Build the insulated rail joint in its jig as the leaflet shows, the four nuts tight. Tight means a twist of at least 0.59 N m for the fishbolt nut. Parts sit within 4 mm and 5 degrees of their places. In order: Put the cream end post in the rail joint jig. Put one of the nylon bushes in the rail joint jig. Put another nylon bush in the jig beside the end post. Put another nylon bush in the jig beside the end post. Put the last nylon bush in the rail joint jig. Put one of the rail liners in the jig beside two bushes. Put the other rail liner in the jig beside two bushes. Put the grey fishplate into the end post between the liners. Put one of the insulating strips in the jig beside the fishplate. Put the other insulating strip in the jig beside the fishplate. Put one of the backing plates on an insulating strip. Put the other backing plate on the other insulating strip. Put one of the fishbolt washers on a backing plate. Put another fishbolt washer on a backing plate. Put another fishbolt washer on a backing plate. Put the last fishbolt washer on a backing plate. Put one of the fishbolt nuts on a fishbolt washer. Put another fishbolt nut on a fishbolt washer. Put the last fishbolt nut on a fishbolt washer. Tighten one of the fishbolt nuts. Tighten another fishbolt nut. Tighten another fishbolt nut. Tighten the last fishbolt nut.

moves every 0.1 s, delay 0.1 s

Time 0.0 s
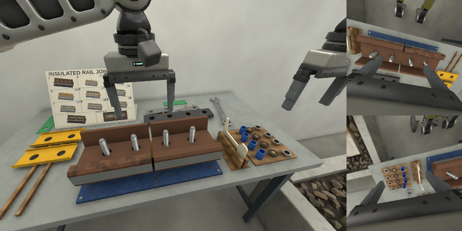C534 R582543324500600500402500479110e616507264 L479543317500600500402500479110e417505284 E488535

hold
E506510
E521532
E537557
E545568
E538558
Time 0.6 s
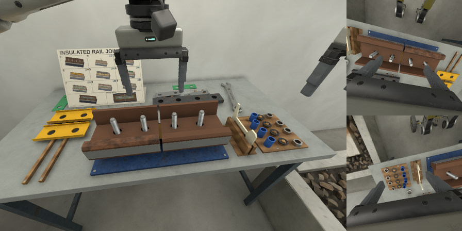C543 R590539317500600500401500489110e619503254 L488539320500600500401500489110e423502293 E494543

hold
hold
hold
hold
hold
hold
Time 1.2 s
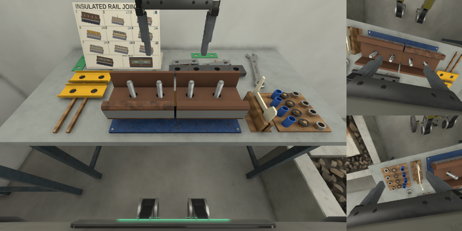C552 R599536309500600500400500499110e621500243 L497536323500600500400500499110e430499303 E500553

hold
B504500500
B515500500
B529500500
B543500500
B553500499
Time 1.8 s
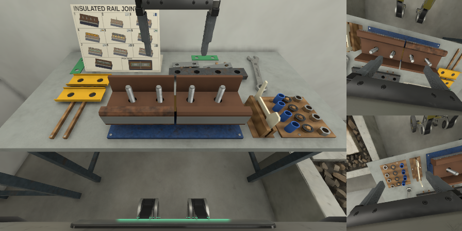C552 R599536309500600500400500499110e621500241 L497536323500600500400500499110e430499301 E500553

B557500499
B555500499
B548500500
B537500500
B523500500
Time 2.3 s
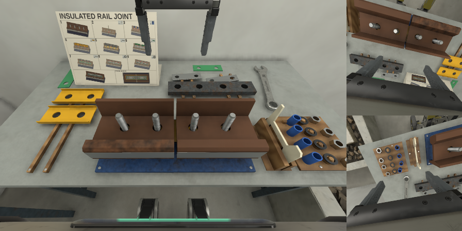C552 R599536309500600500400500499110e621500241 L497536323500600500400500499110e430499300 E500553

B509500500
hold
hold
hold
hold
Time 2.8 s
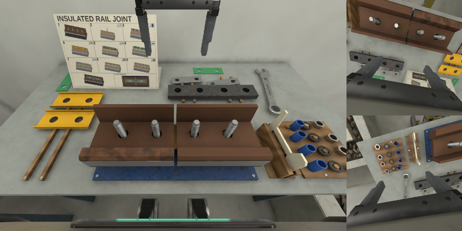C552 R599536309500600500400500499110e621500243 L497536323500600500400500499110e430499303 E500553

hold
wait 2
L500501503501500500500
L501501508504500499500
L501502513506500498500
L501502517509501497500
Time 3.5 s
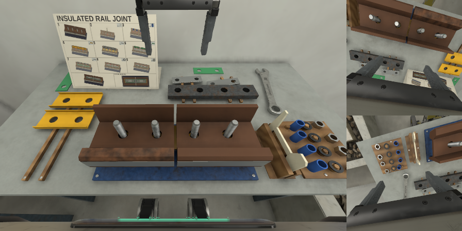C552 R599536309500600500400500499110e621500243 L498536325501600504400501500110e430499303 E500553

L501501522511501497500e494497498
L501500527514502497500e493496497
L500499532517503496500e492497497
L499497536519504496500e490498497
L499493539521505497500e490498497
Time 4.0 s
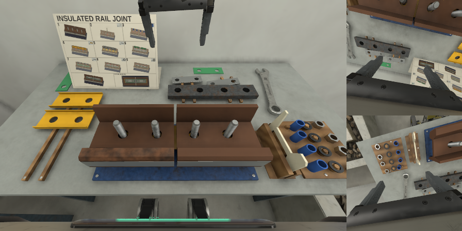C552 R599536309500600500400500499110e621500243 L498537337507596525400506504110e427498302 E500553

L499489541523507498500e490498497
L498484542526509499500e488498496
L498479541528511500500e486498495
L498475539529513502500e486498495
L500471535530516504500e485498495
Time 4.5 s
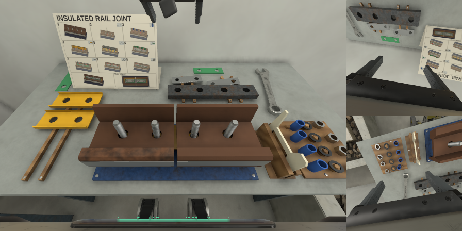C552 R599536309500600500400500499110e621500243 L497529360517575564402504521110e421497300 E500553

L501469529532518507500e484498494
L503467522533519510500e484498493
L506468513533521512500e484498492
L509471504532523515500e483499492
L510476495533525519500e482500491
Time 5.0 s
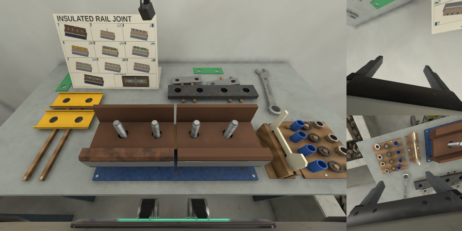C552 R599536309500600500400500499110e621500243 L498513374536533587417468546110e413496296 E500553

L509479489534526523500e481499489
L504480486536525528500e480499488
L496481486539523532500
L488487486540522535500
L483496485539521538500
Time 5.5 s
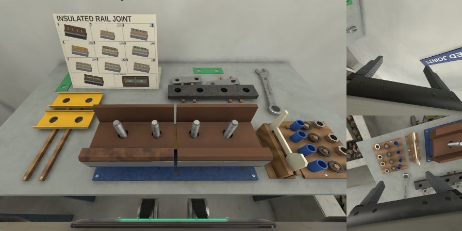C552 R599536309500600500400500499110e621500243 L501501368568504573470410532110e402495290 E500553

L479506483538520539500
L474517483536520540500
L467527484533519540500
L461534485530519540500
L454538485527520541500e484501482
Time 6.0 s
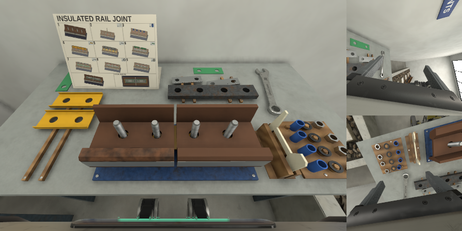C552 R599536309500600500400500499110e621500243 L487507360585520549541417463110e391495280 E500553

L448542486523520540500e485501482
L443543486519520539500
L438542486515520538500
L435540486511519536500
L433537484507519533500
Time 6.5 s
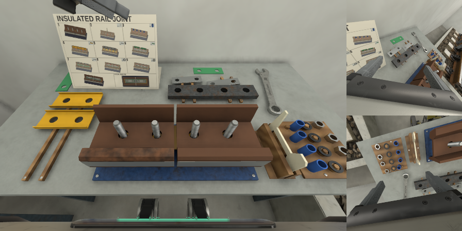C552 R599536309500600500400500499110e621500243 L458529352570562536557483419110e382497270 E500553

L434533482503518531500
L435529481500516529500
L439524480497515526500
L443520479495513523500
L448515479494512520500
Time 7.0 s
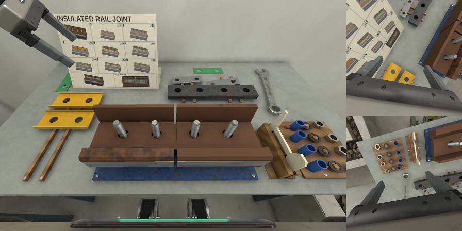C552 R599536309500600500400500499110e621500243 L422546342535591522528512405110e376501263 E500553

L453512480494510517500
L460509481494509514500
L466507483493507512500
L472505486494506510500
L479503488495504508500
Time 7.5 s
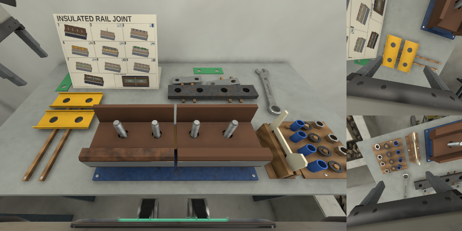C552 R599536309500600500400500499110e621500243 L397553331509599506506506400110e373505258 E500553

L485502491496503505500
L491501494497502503500
L496501497
hold
hold
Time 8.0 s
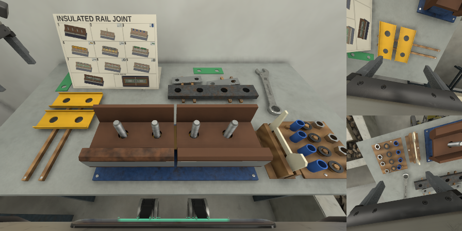C552 R599536309500600500400500499110e621500243 L390554326500600500501500400110e373506257 E500553

hold
hold
R500500499500502500500
R501501499500504500500
R501502498500506500500
R502502497500509500500
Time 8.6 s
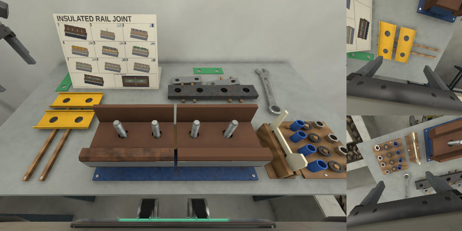C552 R599537309500600500400500503110e621501243 L390554326500600500501500400110e373506257 E500553

R502502496500512500500
R502502495500515501500
R502503494499517501500e501502494
R502504494499519500500 Le501496499
R502505494499521500500
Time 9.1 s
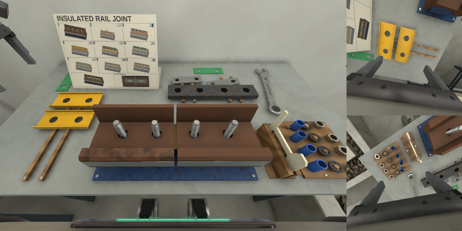C552 R600538306499600499405499530110e622503241 L390554326500600500501500400110e373505257 E500553

R502506493499523501500
R501506493500524501500e503509494
R500506493499526500500e502507494
R499507492499528500500e502508495
R498508493499529501500
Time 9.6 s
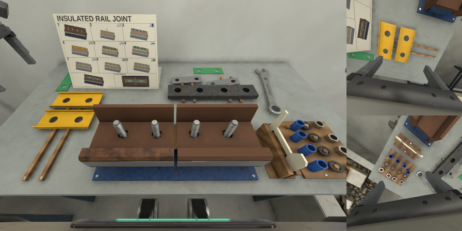C552 R601541302498600499428499570110e624507238 L390554326500600500501500400110e373504256 E500553

R497507493499529501500
R497508494498530501500
R496508495498531501500
R494508495498532501500e502510497
R493508495498531500500e501508500
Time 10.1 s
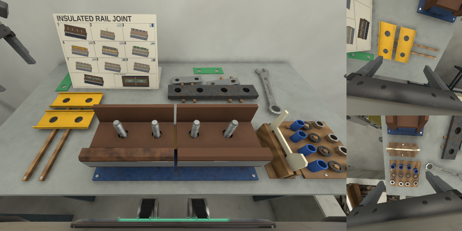C552 R599545299495600498477501597110e625514236 L390554326500600500501500400110e373504256 E500553

R492508496498531500500e501510502
R491508497498531500500e502513502
R491507497498531500500e501512504
R490507498498530500500e502512505
R490506498498529499500e501511506
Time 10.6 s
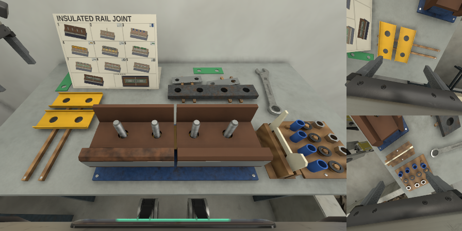C552 R594550297494600498535504593110e626520237 L390554326500600500501500400110e373504256 E500553

R490505499498528499500e500509506
R489505499498528499500
R489504499499527499500e500509507
R490503500499525499500e500505506 Le501500500
R490503500499523499500e499504507 L500500500
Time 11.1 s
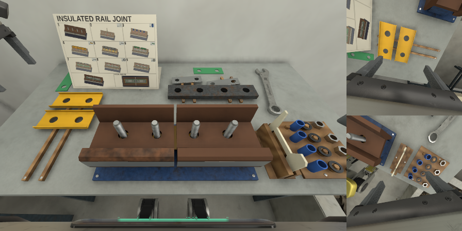C552 R589553296495600498577506563110e626526241 L390554326500600500501500400110e373504256 E500553

R490502501499523498500e500506509
R491502500500521498500
R492502500500519498500
R492501500500517498500e500504508
R493501501500516499500e500501507
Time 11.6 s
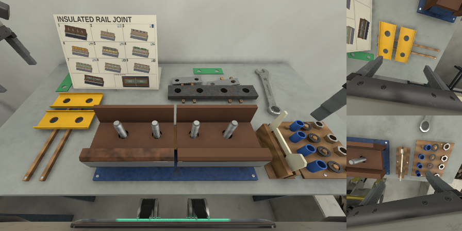C552 R584554297497600498596503528110e626529245 L390554326500600500501500400110e373504257 E500553

R494500500501514499500e499500505
R495500500501512499500e499501505
R496501500500510499500e499501505
R496501500500507499500e499500505
R497500500500505499500
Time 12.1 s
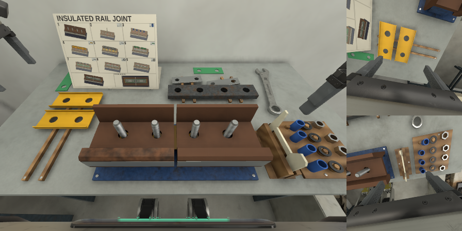C552 R581554297500600500600500505110e625529248 L390554326500600500501500400110e373504256 E500553

R499499500500504500500
hold
R500500500
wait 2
R500508500500500500460 L500508500500500500460e498507500
R500518500500500500460 L500519500500500500460e496514500
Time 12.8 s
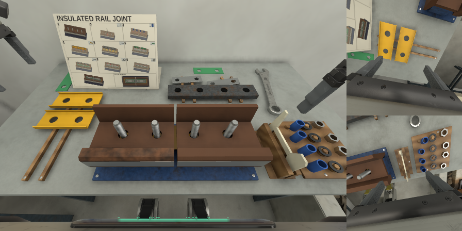C552 R580554297500600500600500501110e625529249 L390554326500600500501500400110e373504256 E500553

R500531500501500500460 L500533500500500500460e495520501
R499541500501500500460 L500543500500500500470e495523501
R500545500500500500461 L499550500e496521501
R500542500 L500553500e497519501
R500532500 L500551500
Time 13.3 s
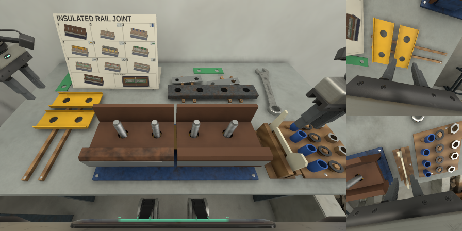C552 R580572297500600500600500500030e626527242 L390573326500600499501499400040e371514257 E500553

R500521500 L500545500501500501500
R500510500 L500533500
L500521499
L499510500
hold
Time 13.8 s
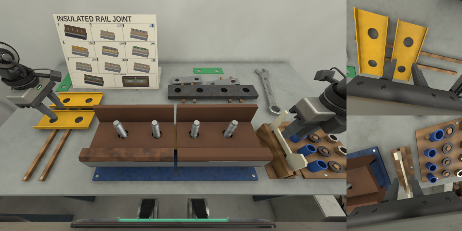C552 R580582297500600500600500501030e626527241 L390594326499600500501500400040e371520259 E500553

hold
hold
hold
R500505500
R500511500
R500515499500500499500
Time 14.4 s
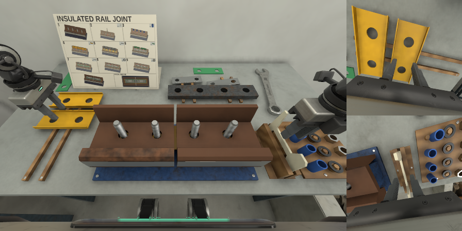C552 R580583297500600500600500501030e626527241 L390595326499600500501500400040e371520259 E500553

R500516499
R500514499
R500510500
R500506500
hold
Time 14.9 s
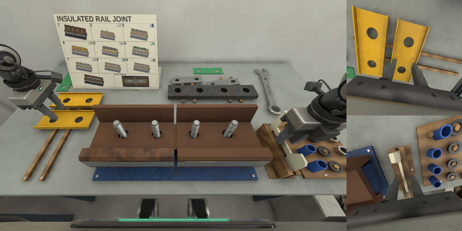C552 R580590296501600500600499501030e626528241 L390595326499600500501500400040e371520259 E500553

hold
R500500500500499500470
hold
R500500500500500500500
hold
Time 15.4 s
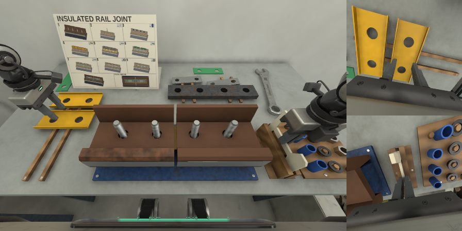C552 R580591296501600500600499501005e626528241 L390595326499600500501500400040e371520259 E500553

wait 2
R500492500
R500483500
R500470500
R500460500
R496453500
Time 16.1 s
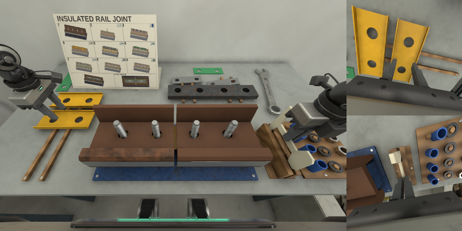C552 R580583296501600500600499501005e626527241 L390595326499600500501500400040e371520259 E500553

R491451500
R483453501
R477456501e490513545
R472465501e489498543
R470472501e489486537 Le500498499
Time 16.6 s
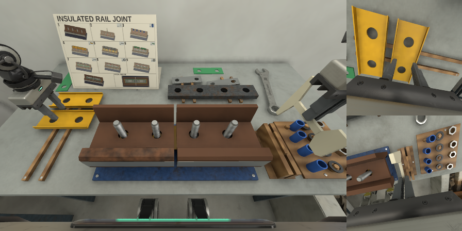C552 R573558296501600501600499501005e624531253 L390595326499600500501500400040e371520259 E500553

R467478501e487480534 Le500499499
R459485502e482478537
R451490502500500501500e476474540
R448494502e474472537 L500500500
R448497502e470470534
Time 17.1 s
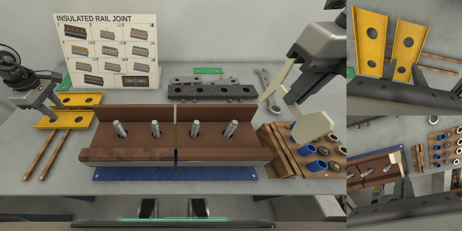C552 R553547297501600500600499501005e614520275 L390595326499600500501500400040e371520259 E500553

R448498502e465472533
R448498502
R447499501
R447499502
R448498502
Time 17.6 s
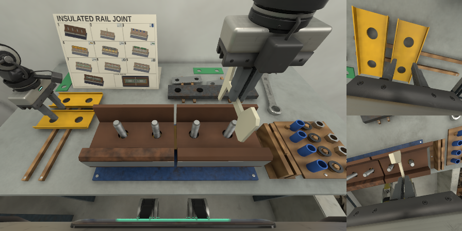C552 R524546298501600500600499501005e594507293 L390595326499600500501500400040e371520259 E500553

R450500502
R456505501
R466510501
R481513501
R494513500
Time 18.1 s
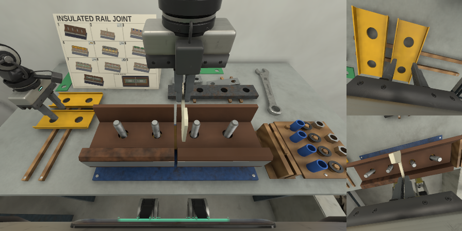C552 R499548298501600500600499501005e570504303 L390595326499600500501500400040e371520259 E500553

R499507500
hold
hold
hold
R501502500
R500503500
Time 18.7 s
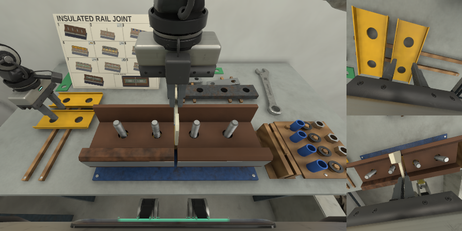C552 R497551298500600500600500501005e569506304 L390595326499600500501500400040e371520259 E500553

R500503500
R500501500
hold
hold
R500502500
R500503500
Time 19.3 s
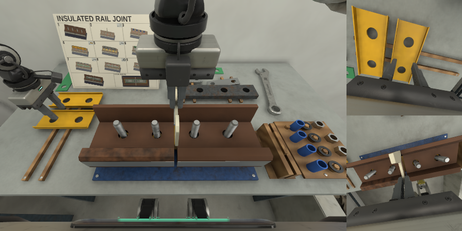C552 R497552298500600500600500501005e569506304 L390595326499600500501500400040e371520259 E500553

R500504500
R500504500
R500504500
R500503500
hold
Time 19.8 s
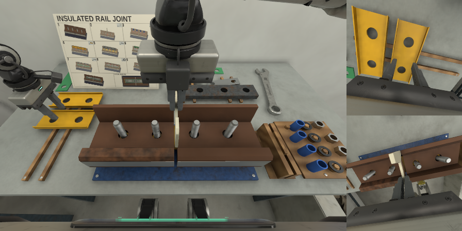C552 R497554298500600500600500501005e569507305 L390595326499600500501500400040e371520259 E500553

hold
hold
R500505500
R500509499
R500512499500501500500
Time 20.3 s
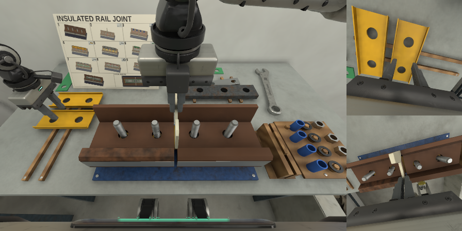C552 R497556298500600500600500501005e569508305 L390595326499600500501500400040e371520259 E500553

R500513499
R500513499
R500512499
R500513500
R500513500
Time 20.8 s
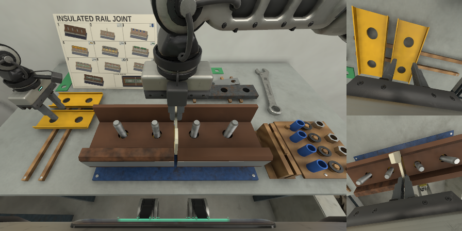C552 R497563298500600500600500500005e569511306 L390595326499600500501500400040e371520259 E500553

R500511499
R500509499
R500506499
R500502500
hold
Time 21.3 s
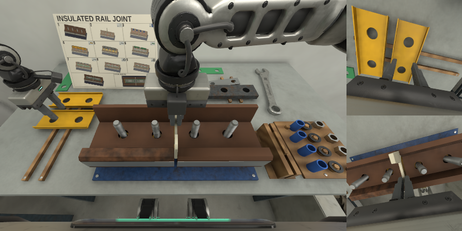C552 R497568297500600500600500500005e569514306 L390595326499600500501500400040e371520259 E500553

hold
R500500502
R500500503500500501500
hold
hold
hold
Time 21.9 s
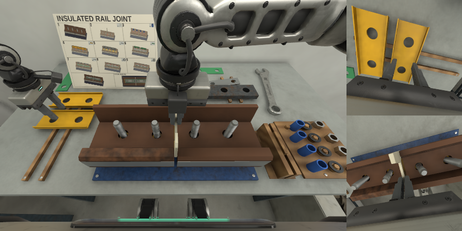C552 R497568298499600500600501500005e570515306 L390595326499600500501500400040e371520259 E500553

hold
R500502500
R500504500
R500505500
R500506500
R500510500
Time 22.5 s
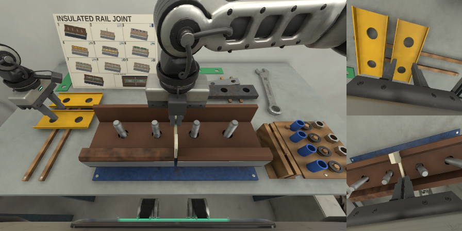C552 R497569298499600500600501500005e570515306 L390595326499600500501500400040e371520259 E500553

R500515500
R500518500
R500519500
R500520500
R500519500
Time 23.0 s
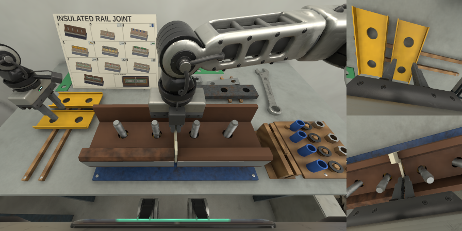C552 R497579298499600500600501500005e569520307 L390595326499600500501500400040e371520259 E500553

R500515500
R500510499500500500513
R500505500
hold
hold
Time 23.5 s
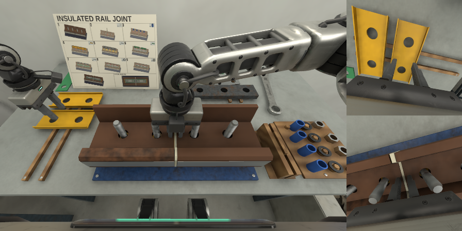C552 R497585298499600500600501500018e569524307 L390595326499600500501500400040e371520259 E500553

hold
hold
R500491500
R500481500e500486499
R500467500
R502457500
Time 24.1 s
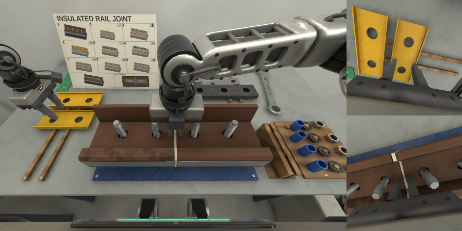C552 R497580298499600500600501500018e569521307 L390595326499600500501500400040e371520259 E500553

R511455500
R524462499499500500528
R539479499
R550495499
R555502498
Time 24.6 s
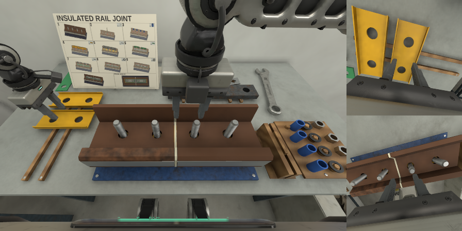C552 R508561298499600500600501500046e580511302 L390595326499600500501500400040e371520259 E500553

R555504498500499499500
R555504498
R555504498500500499500
R555503498
R555503498
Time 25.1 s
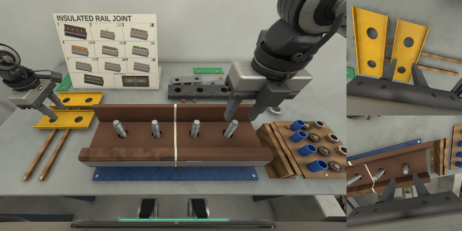C552 R538562297499600500600501501046e608517283 L390595326499600500501500400040e371520259 E500553

R555504498
R555506497
R553510494
R551515491
R548521487
